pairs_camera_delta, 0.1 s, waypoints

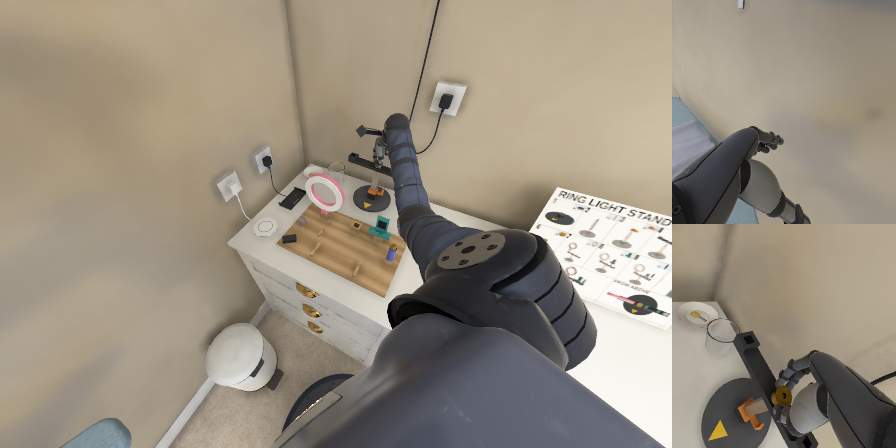R 164 -240 872, -1 64 77, 4 -76 64, 21, tips 12 30 123, 24 64 124, 5 68 125, -10 42 57, -21 41 52. L -625 278 124, -35 -14 93, 89 -34 29, 96, tips 15 12 123, 21 -106 124, 4 -106 125, -13 -107 122, -28 -104 102. Base. Head -42 49. Camera 704, 0 -65 -76

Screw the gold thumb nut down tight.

R: position x=+1 y=+0 z=+0 rotation rx=-0.4 ry=+7.9 rz=+9.3 grip=-14 thumb thumb_x=+9 thumb_y=+33 thumb_z=-14 index index_x=-3 index_y=-14 index_z=-5 middle middle_x=+0 middle_y=-19 middle_z=-8 ring ring_x=-1 ring_y=+0 ring_z=-1 little little_x=+0 little_y=+1 little_z=-2 | L: position x=+1 y=+0 z=-1 rotation rx=-0.2 ry=-0.1 rz=+0.1 thumb thumb_x=+0 thumb_y=+0 thumb_z=+0 | base forward=+0 left=+0 turn_left=+0.0 | head pan=+0.2 tilt=-0.1
